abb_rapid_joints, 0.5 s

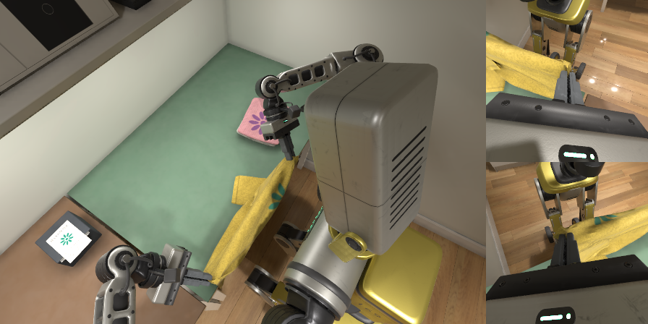R joints 115 57 -108 115 -32 93 -118, 260 -167 967, -64 32 -70, 19 95 26, 2. L joints 110 71 -106 115 -38 102 -122, 256 240 946, -61 -37 -70, -26 93 -26, 3. Torso joints 299. Base. Camera 137 228 1595, 31 -41 -86, -81 -58 -2
T_ROB_R: MoveAbsJ [114.7,56.8,-107.9,115.0,-31.5,93.5,-118.3], vmax, fine, tool0;
T_ROB_R: g_MoveTo 2.4;
T_ROB_L: MoveAbsJ [110.2,71.1,-105.9,115.0,-38.2,101.7,-122.2], vmax, fine, tool0;
T_ROB_L: g_MoveTo 2.6;
Set_torso [299.4];
Set_base [0.0,0.0,0.0];

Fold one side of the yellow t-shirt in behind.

T_ROB_R: MoveAbsJ [112.1,56.8,-108.5,115.1,-34.0,92.0,-119.6], vmax, fine, tool0;
T_ROB_R: g_MoveTo 0.0;
T_ROB_L: MoveAbsJ [108.0,70.9,-106.5,114.6,-40.2,100.3,-123.8], vmax, fine, tool0;
T_ROB_L: g_MoveTo 0.0;
Set_base [-0.2,0.0,0.0];
